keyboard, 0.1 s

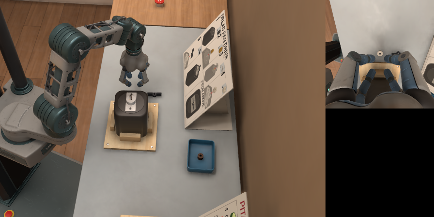R -78 1256 1092, 0 100 -1, 70 0 -72, 40, tips 0 -30 157, 30 0 157, 0 30 157, -30 0 157. Base. Camera 1360, 2 80 60, 100 -3 0

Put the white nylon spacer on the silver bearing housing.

> f3
